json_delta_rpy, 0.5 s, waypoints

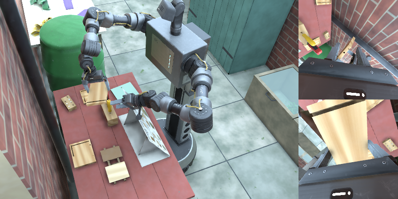R 545 -37 376, -15 17 -97, 82 -53 -22, 109. L 526 130 396, 67 -62 -42, 54 1 84, 51. Base. Camera 962 1025 1576, -39 -53 -75, -83 56 4

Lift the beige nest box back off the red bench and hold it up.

{"right": {"position": {"x": -64.9, "y": 22.3, "z": -36.8}, "rotation": {"roll": -1.7, "pitch": 4.1, "yaw": -30.3}, "grip": 0.64}, "left": {"position": {"x": -25.5, "y": -29.2, "z": -38.5}, "rotation": {"roll": 9.9, "pitch": -19.8, "yaw": -30.7}}}
